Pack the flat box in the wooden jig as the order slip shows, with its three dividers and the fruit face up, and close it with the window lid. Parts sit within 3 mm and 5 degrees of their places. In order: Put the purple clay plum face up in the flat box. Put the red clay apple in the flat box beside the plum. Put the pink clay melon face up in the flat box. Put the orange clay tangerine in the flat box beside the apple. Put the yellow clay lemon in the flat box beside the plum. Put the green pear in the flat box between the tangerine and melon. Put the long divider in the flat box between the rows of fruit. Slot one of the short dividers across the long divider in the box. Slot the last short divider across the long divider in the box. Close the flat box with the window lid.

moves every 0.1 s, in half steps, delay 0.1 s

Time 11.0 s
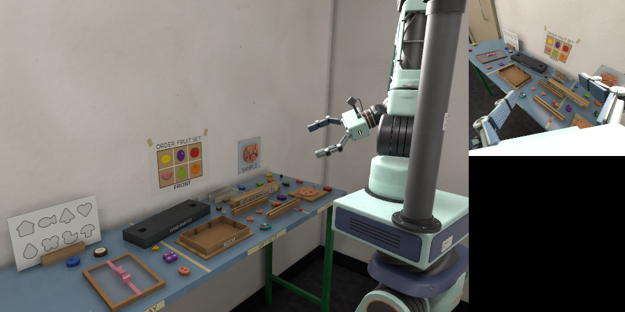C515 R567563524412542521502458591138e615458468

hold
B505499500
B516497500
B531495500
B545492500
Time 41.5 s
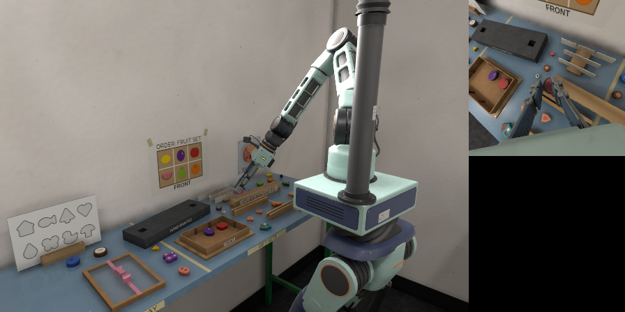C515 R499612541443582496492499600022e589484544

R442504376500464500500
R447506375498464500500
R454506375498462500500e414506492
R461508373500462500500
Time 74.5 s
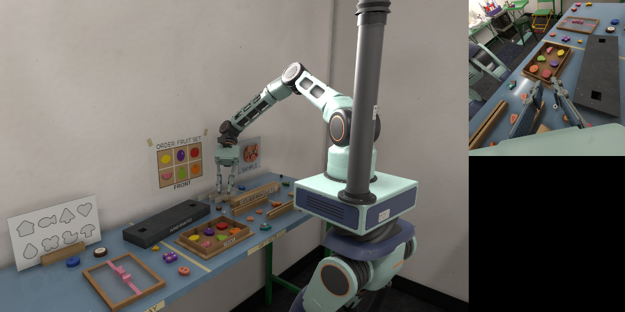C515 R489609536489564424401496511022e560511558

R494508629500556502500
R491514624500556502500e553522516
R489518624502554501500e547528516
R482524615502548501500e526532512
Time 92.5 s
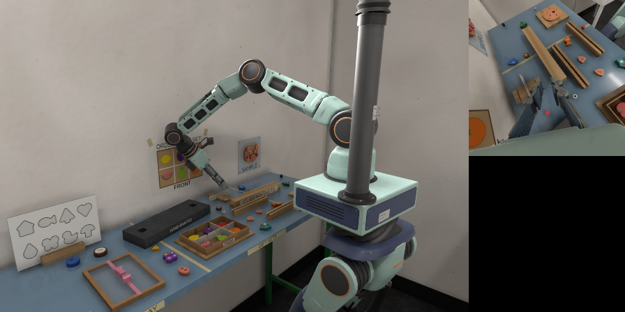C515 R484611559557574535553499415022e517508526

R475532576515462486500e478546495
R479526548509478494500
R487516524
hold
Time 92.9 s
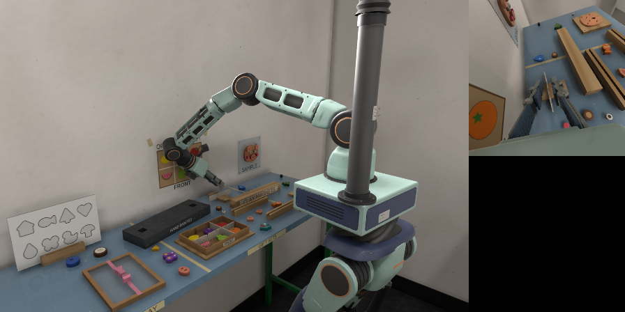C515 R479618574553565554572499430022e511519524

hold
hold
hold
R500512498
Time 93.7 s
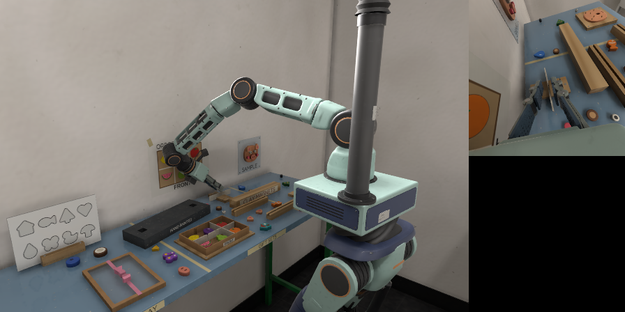C515 R479622573553565554572499431022e510522524

R500520500
hold
R500504500
hold
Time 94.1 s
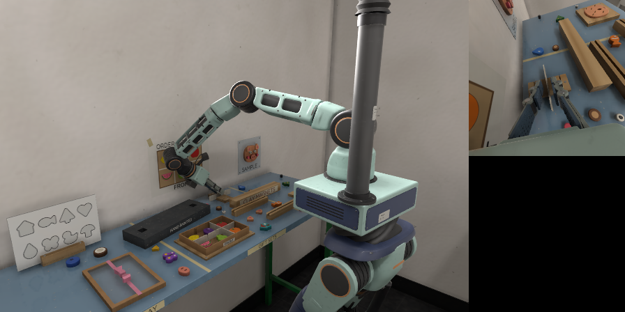C515 R479626574553565554572499431022e509525524

hold
R500500500500500500478
hold
hold
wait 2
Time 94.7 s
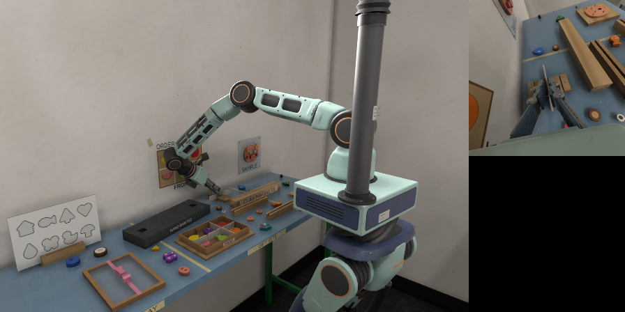C515 R479626574553565554572499431001e509525524

hold
hold
hold
R500490500
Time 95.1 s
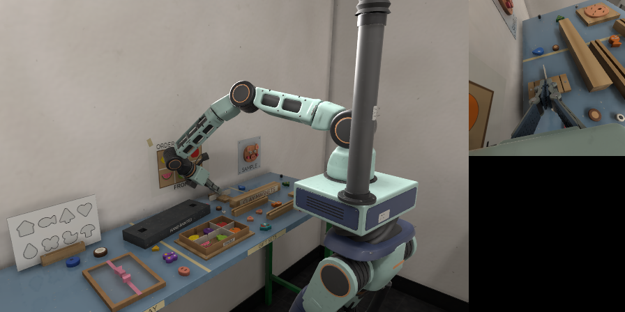C515 R479626574553565554572499431001e509525524

R500472500
R500454490500496500500
R497442472500486500500
R492444440500470500500e517418475
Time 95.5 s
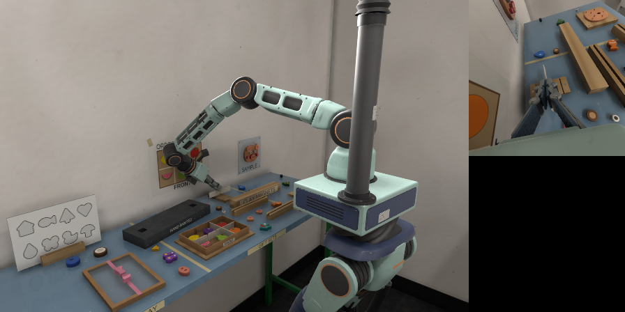C515 R479621573552565555573499432001e510520524

R490452406500454500500e517408459
R490466381502442500500e515410443
R491476368502436500500e513422435
R492488364500434498500e509438436
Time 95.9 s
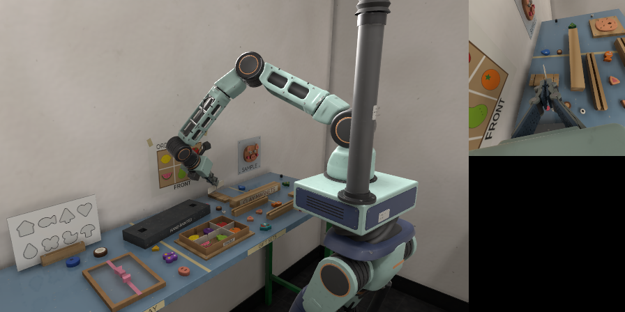C515 R477610551527565572594500465001e515497511

R497494365500436498500e508452438
R498500365500436498500
R502506364500436498500
R507510365500438498500
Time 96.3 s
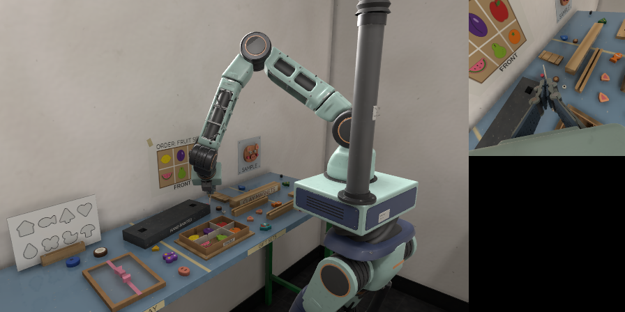C515 R476609522490564576599500513001e516488497

R511514364500436500500
R512520372500438500500e484506448
R514528379498442500500e477520454
R513532407498454500500e474528461
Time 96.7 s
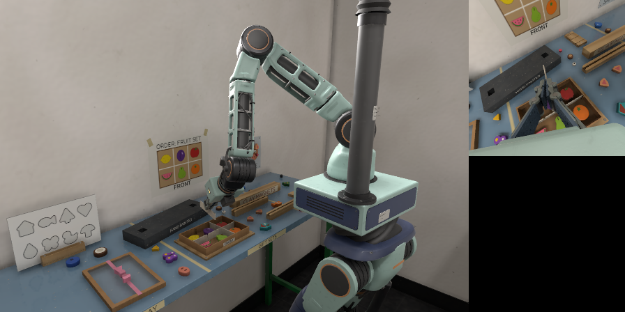C515 R478611496460564566585499553001e514488488

R510534440500470500500e473532472
R508526471500486498500
R502512489
hold
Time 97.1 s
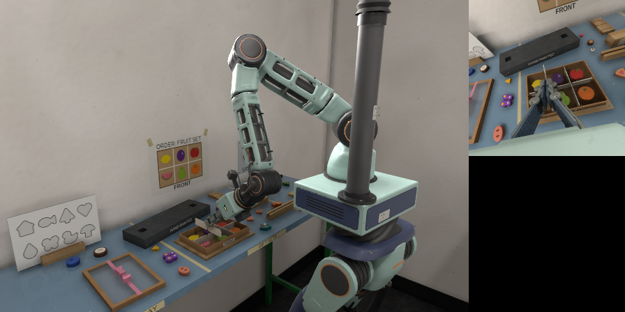C515 R480618481445564554570499572001e508494481

hold
hold
R500500502
hold
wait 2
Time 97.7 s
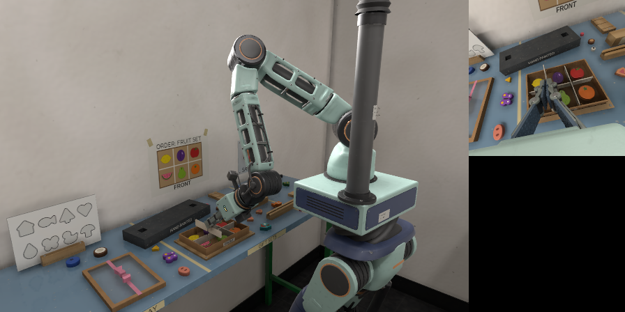C515 R480618481445564554570499572001e508494481

R499500502497500497500
R495498505491500490500
R493496506488500486500
R497500503491498488500
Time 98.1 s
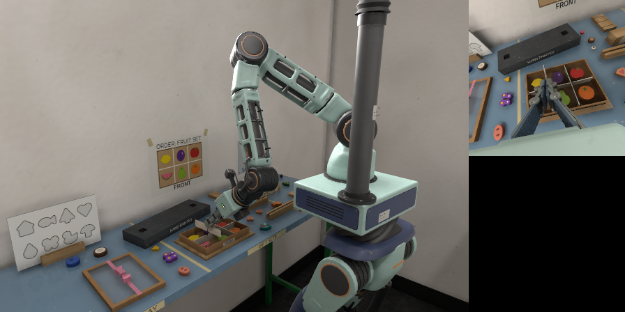C515 R479618482449569551570499572001e510492483

R498506500494498493500
R496508501498500499500
R497506503500500502500
R499506502503500503500
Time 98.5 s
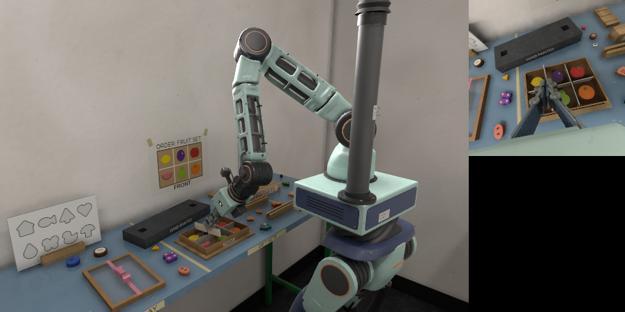C515 R479619482451573548569499572001e513489487

R500506502505500505500
R500508500508500506500
R500508500508500506500
R500510500506500507500
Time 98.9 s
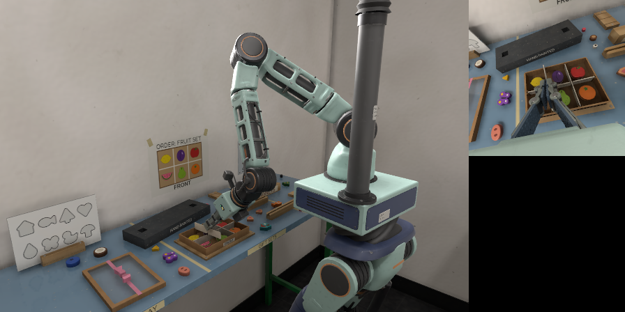C515 R479620482448568552569498572001e509494483

R500510500503502505500
R500512500503502503500
R500512500503500503500
R500512500
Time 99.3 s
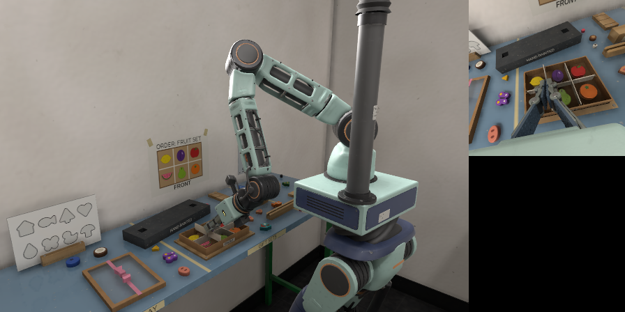C515 R479622482446565554570499572001e506497481

R500512502
R500512502
R498512500
R498512500
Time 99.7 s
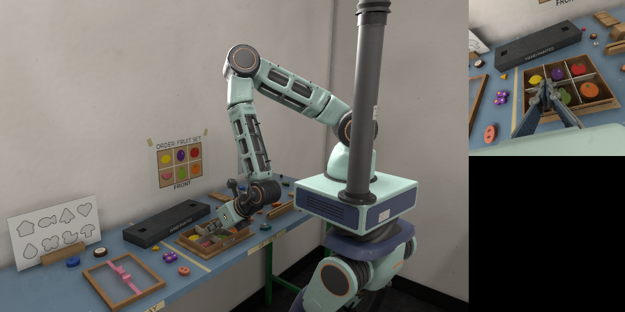C515 R480625482445564554569499572001e505500480

R498512500500500500510
R499508502500500500506
hold
hold
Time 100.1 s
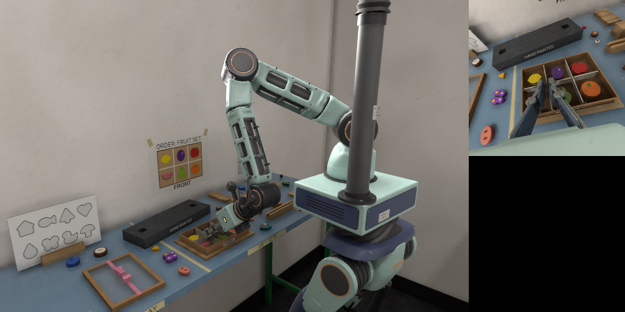C515 R479626482445564554569499572012e503503480

R502500500
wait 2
R500482500
R497464497
R482450486
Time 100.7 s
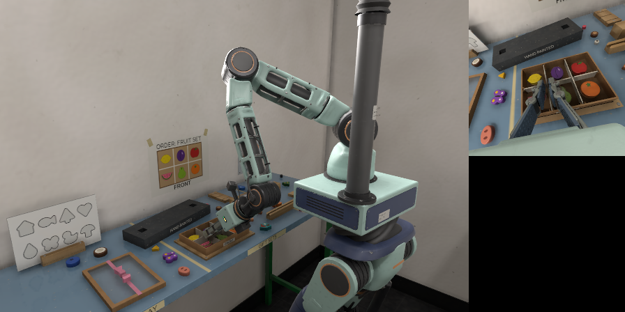C515 R479624482445564554569499572012e506499480

R462442470500502500520
R438448449e522466491
R419458429500502500500e508488482
R409472421500502500500e495508470
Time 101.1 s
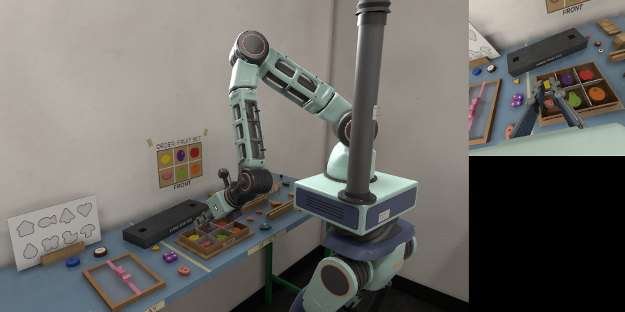C515 R470613474446564554570499571024e510491478

R406480416e485522462
R410490417500502502500e478536460
R408496415499502502500e475548455
R407506413e474556451
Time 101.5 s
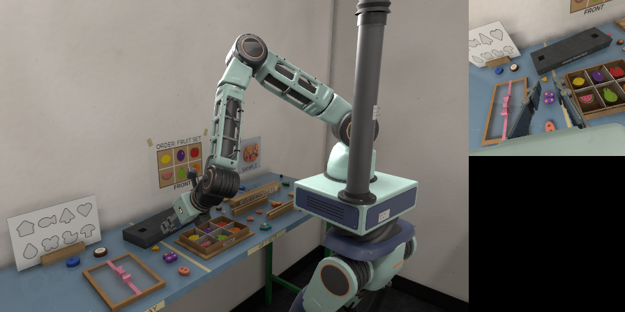C515 R452609458447564555572499570032e507496471

R410510417499500502500e474564444
R420520423500502502500e478570444
R431528434e483572445
R452534454e489558462
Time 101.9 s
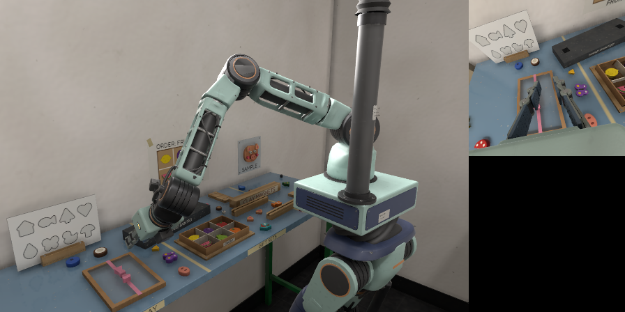C515 R431612438449565557573499568032e501514457

R472532476499498502500
R488520493
hold
hold
